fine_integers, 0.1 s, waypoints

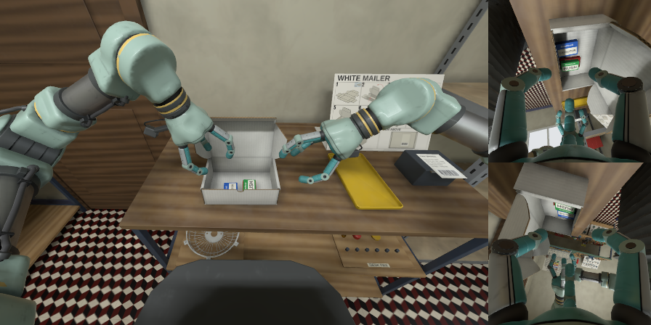R 449 -124 174, 7 72 -69, -96 25 16, 77, tips 0 -47 147, 40 23 146, -40 23 146. L 449 81 188, 20 -31 -93, 89 46 4, 66, tips 0 42 147, 35 -20 147, -35 -20 147. Base. Head 1 42. Camera 109 0 473, 75 1 -67, 1 -100 0
44862,-12436,17419,-14523,20170,8080,7737,0,-4676,14657,4043,2342,14630,-4024,2344,14635,44883,8112,18803,14670,23833,-2287,6555,0,4193,14713,3476,-2011,14712,-3483,-2014,14723,0,0,0,106,7264

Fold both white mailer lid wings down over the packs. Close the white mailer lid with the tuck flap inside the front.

49472,-14558,19753,-14981,19784,9249,7804,0,-4708,14659,4024,2344,14633,-4062,2373,14638,46670,13475,24901,15771,22597,-5656,7783,0,4702,14705,4031,-2388,14690,-4081,-2343,14698,0,13,3,202,7252
